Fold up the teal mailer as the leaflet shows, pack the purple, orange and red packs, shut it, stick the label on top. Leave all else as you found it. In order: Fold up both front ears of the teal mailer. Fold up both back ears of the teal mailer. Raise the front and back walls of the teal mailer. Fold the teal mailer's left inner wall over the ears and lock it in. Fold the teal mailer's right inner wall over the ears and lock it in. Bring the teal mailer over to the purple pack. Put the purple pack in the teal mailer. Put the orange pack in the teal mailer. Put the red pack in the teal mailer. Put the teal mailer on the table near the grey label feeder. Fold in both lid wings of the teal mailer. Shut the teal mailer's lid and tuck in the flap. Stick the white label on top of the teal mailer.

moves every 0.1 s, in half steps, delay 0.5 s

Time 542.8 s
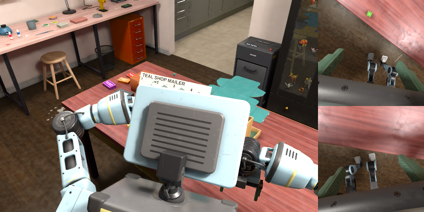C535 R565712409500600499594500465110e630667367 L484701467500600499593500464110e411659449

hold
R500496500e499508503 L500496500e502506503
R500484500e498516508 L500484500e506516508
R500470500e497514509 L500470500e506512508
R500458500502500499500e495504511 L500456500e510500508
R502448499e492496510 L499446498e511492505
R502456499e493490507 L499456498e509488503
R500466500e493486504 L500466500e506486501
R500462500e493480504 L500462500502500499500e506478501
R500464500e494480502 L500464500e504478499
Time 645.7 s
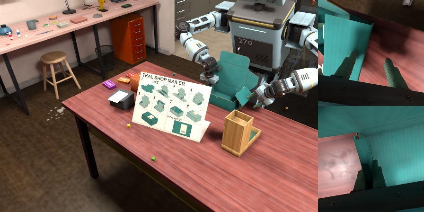C535 R578746638509599512576500435009e534659691 L629734590452575546560566455058e727663567

L475514524475506466500e388464506
L483520514469506461500
L491514504476506472500
hold
hold
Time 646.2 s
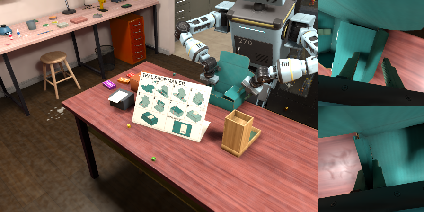C535 R578746638509599511576500435009e534659691 L619730602472587540572547448045e707655563

hold
hold
L500518500488502486496
L500536500478504474494
L497544502480504477500
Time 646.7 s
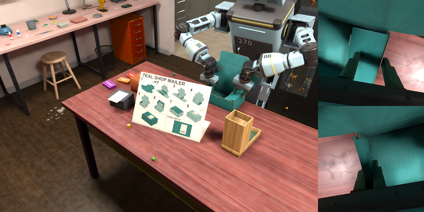C535 R578746638509599511576500435009e534659691 L616733604493597524576521439046e686649566

L498548501488502486500
L500552500e472524512
L502550499499500498486
L505534497
L506526498500500500490
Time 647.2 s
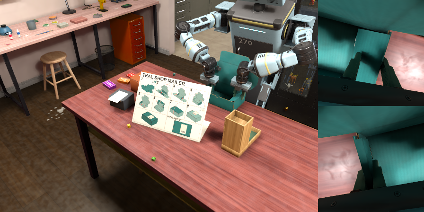C535 R578746638509599511576500435009e534659691 L616737604505599514576506436040e678648568

R501502497497500499500 L508526494500498500490
L510524493500498500490
L510522493500498500490
L508520494499498498490
L508518497499498498490
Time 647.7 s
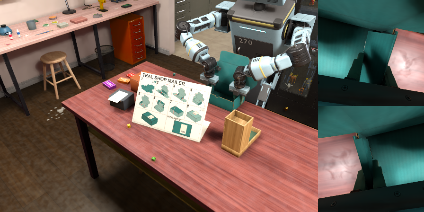C535 R578746638509599512576501435009e534659691 L617745603509599511576500435029e672652571

L506516498499498498490
L504516499499498498491
L504514499499498498492
L503514501499498498492
L501512502499500498493
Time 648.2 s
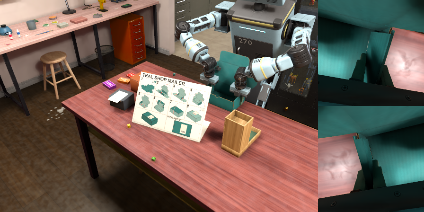C535 R578746638510599511576500435009e534659691 L618746602508599511576501435019e674653570

L501512502499500498494
L499512503499498498495
L498512504499498498495
hold
hold
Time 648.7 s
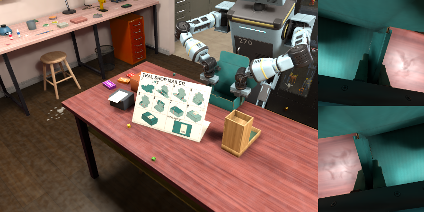C535 R578746638509599511576500435009e534659691 L619747602508599511576500435011e674653570

hold
hold
hold
L510500508527500472510e492544506
L522486511552502445504
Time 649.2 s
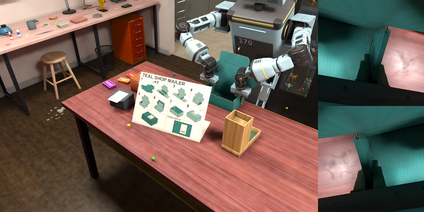C535 R578746638509599512576500435009e534659691 L619747601509599510576500435008e674653570

R499502498 L520486511546502450500
L507492507516504474500
L504506502500504490500
L504518502
L503530501
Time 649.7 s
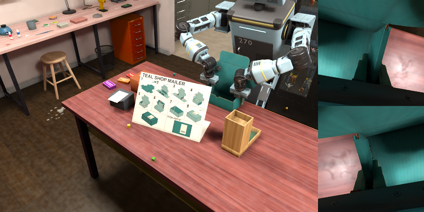C535 R578746638509599511576500435009e534659691 L620747602521595522576499435018e674656570

L504542499
L506544501
hold
hold
hold
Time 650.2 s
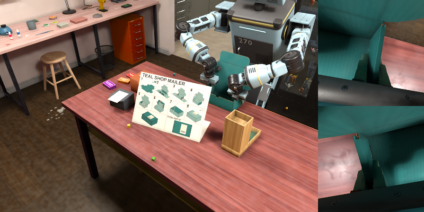C535 R578746637509599511576500435009e534659691 L621745603537587534574495433014e668663573

hold
L508532504508498490500
hold
hold
L509510506512498492500
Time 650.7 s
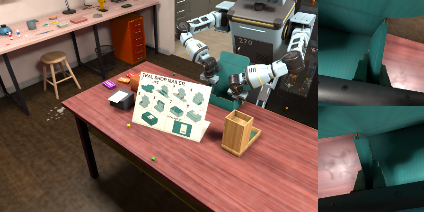C535 R578746637509599511576500435009e534659691 L621747603534589531574495433014e669663573

L507492507514496495500
L506490508512494497500e503500498
L503496505
hold
hold
hold
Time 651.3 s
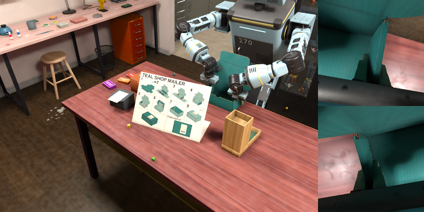C535 R578746637509599511576500435009e534659691 L621746603533589531574496433014e670663572

L502502499502500499497
hold
L503502501501500497497
hold
hold
